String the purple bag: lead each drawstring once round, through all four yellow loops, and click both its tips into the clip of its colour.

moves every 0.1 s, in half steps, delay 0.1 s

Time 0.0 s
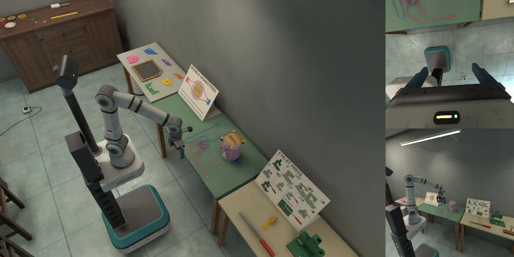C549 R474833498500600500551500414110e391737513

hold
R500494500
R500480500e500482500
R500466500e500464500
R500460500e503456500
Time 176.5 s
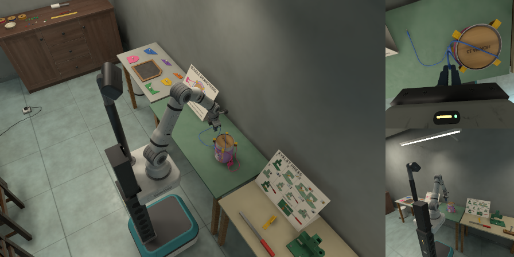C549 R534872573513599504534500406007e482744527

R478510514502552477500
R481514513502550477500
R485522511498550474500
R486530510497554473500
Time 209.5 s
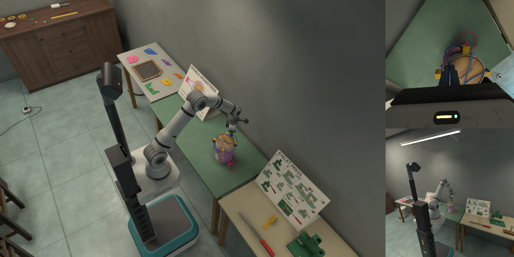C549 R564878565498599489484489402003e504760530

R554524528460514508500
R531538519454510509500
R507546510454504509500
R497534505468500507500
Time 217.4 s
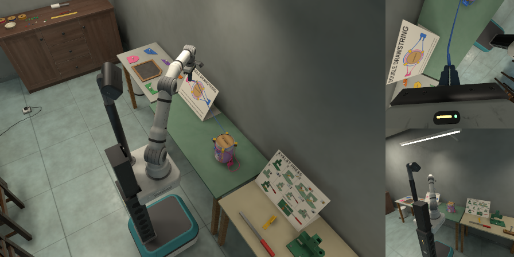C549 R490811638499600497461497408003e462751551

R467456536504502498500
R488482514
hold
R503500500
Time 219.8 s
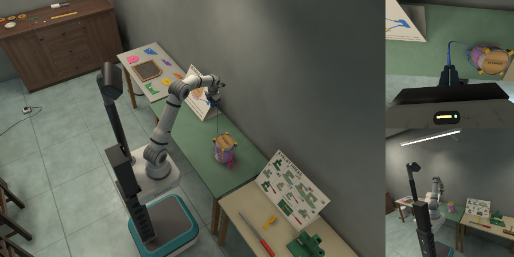C549 R532850605499600500568501427003e481750539

R560564440500454497500
R553560435500456497500
R544556428500456500500
R534550421500458500500
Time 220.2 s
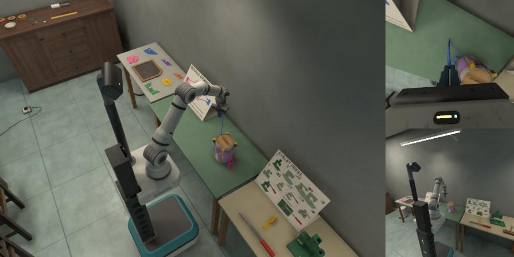C549 R544863593500600500588500453003e490753537

R524546414500462500500
R515540413498464499500
R512534413498466499500
R510530414498470499500
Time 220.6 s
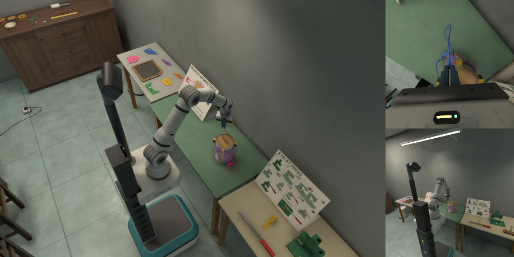C549 R550873576499600500598501479003e495754531

R506520411500476500500
R503512409500482500500
R500506410500486500500
R500506414498486499500
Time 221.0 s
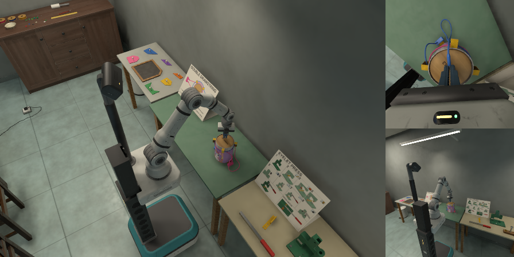C549 R552878558499600501600501497003e497752524

R501518437498490499500
R499528463500494500515
R500524486500498500511
hold
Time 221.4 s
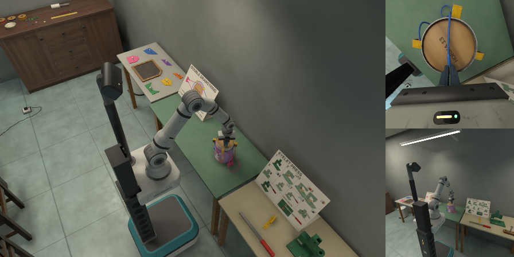C549 R552881545500600501600500504003e499750518

hold
hold
hold
hold
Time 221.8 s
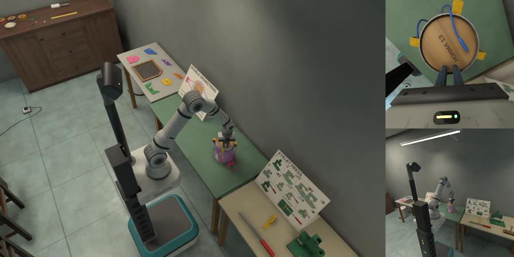C549 R552882544500600500600500505014e500751518

hold
R498486503486500500500
R498474506468500500505
R501474513454500499500
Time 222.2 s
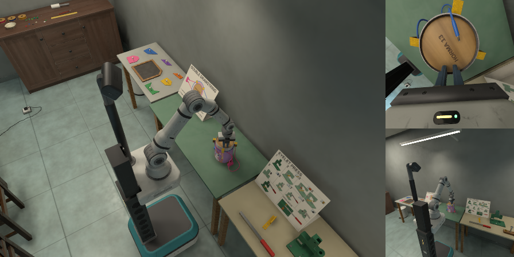C549 R552882544500600497600500505014e499751519

R500488514445500498500
R501494516439500496500
R500496514436500497500
R500496514438500498500
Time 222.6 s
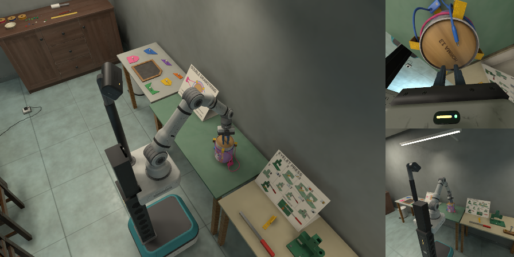C549 R552878547501592462600501505019e499756531

R500496514442500498500
R499496509462500498500
R498498503484500498500
hold
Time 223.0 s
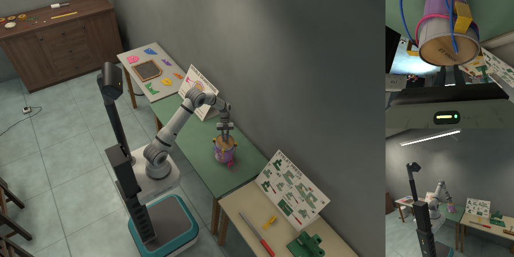C549 R552877550503572430600500505019e502769545

hold
R500502500
hold
hold
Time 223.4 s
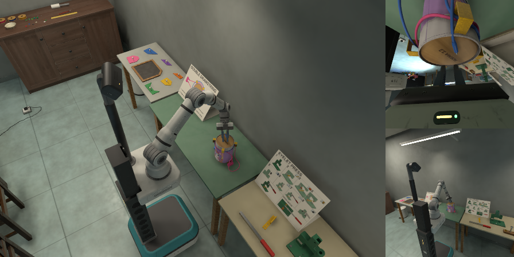C549 R552877550503571429600500505019e502770546

hold
R500496500500500500540
R500492500500500500540
R498490499500500500540
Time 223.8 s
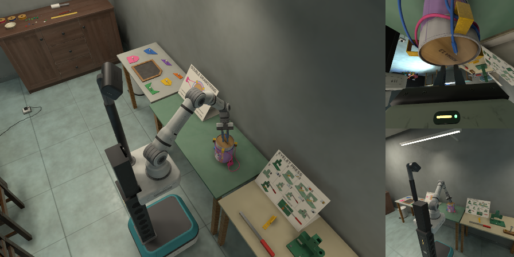C549 R552877550503571429600500505019e502769545

R498490499500500500540
R500490500500500500540
R500490500500500500537
hold
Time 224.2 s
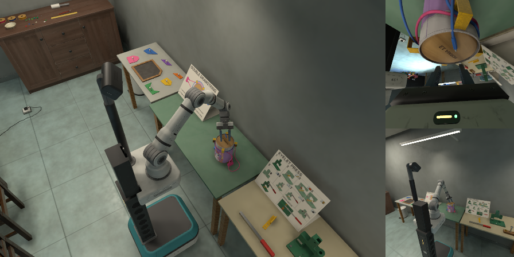C549 R551875549503571430600500505049e501768545

hold
hold
hold
hold
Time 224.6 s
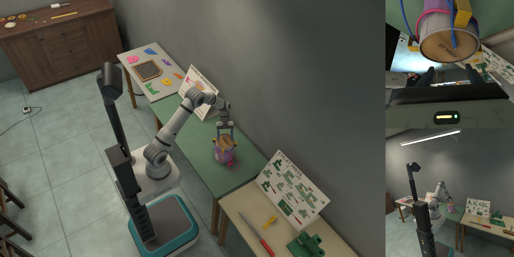C549 R551874549503571430600500505077e501768545

R500498500
hold
hold
hold
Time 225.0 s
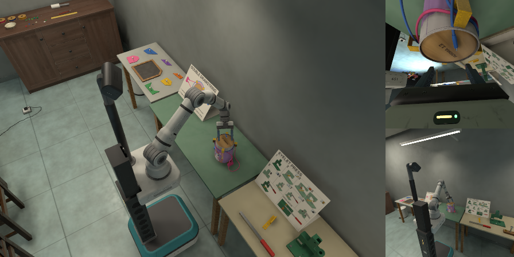C549 R552874549503571429600500505077e501768545

hold
R502502511500494500460
R504504522500488500460
R504504530500484500460
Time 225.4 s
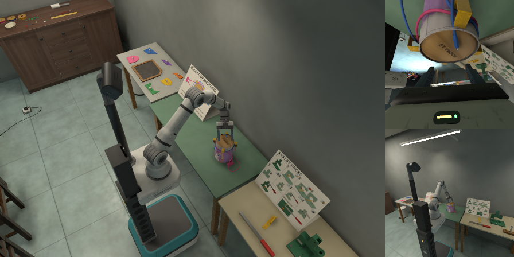C549 R552874550504571430600500506077e501768545

R504504530500484500460
R505502528500484500462
R505504531500484500500
R505504531500486500500
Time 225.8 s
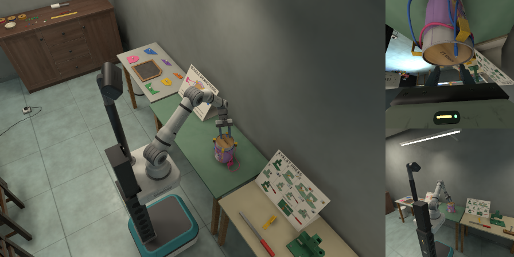C549 R553875556512571430599500517044e499769548

R505504531500486500500
R505502528500484500500
R503502527500484500500
R503502517
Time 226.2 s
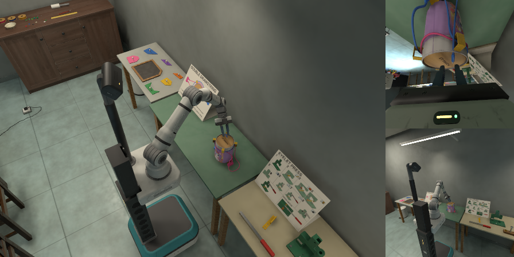C549 R554876562519571432596500527024e497771551

hold
hold
hold
hold
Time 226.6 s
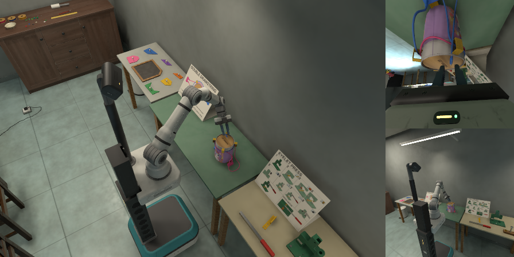C549 R554876564522571433595500531024e497771552

hold
R503506502485510494493
R507512505468518490500
R505520506471516492500
R502518504485508497500
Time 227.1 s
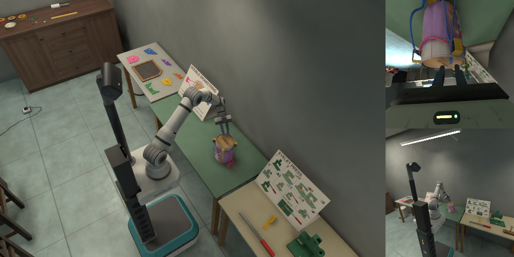C549 R555877565520563425597500525022e499778556

R500510497494504498500
R501504498498502499483
R502504501
hold
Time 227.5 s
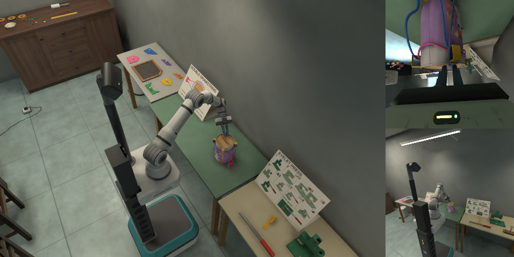C549 R555880565517557420598500521008e501784559

hold
hold
hold
R495476504519526501500
